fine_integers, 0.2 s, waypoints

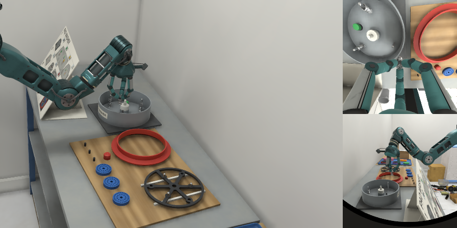R 574 126 160, 0 0 -100, -49 -87 0, 11, tips 0 -15 152, 11 7 152, -12 7 151. Base. Camera 75 -1301 945, 40 78 -49, 91 -39 13
57391,12578,16027,30359,-7973,84,1125,0,-1469,15160,1127,650,15171,-1220,704,15149,0,0,0

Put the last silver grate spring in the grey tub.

59435,14531,14398,30745,-6646,79,0,0,-623,14761,-69,-61,14475,-63,58,14507,7,-1,0
